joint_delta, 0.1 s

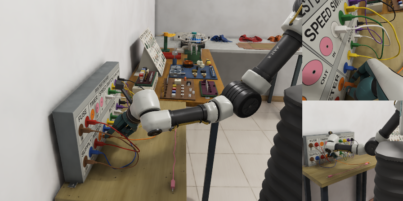R joints 30 8 61 -31 -72 147, 591 -429 61, 72 -16 -68, -51 -79 -35, 0, tips 16 37 124, 16 58 125, 7 44 65, -10 42 58, -22 41 52. Torso joints 396. Base. Camera 752 303 532, -37 -83 -42, -91 41 0

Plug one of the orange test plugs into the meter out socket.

R524496466492493518501t503525489i505475488m500501498r500500500l500501499 B500500500
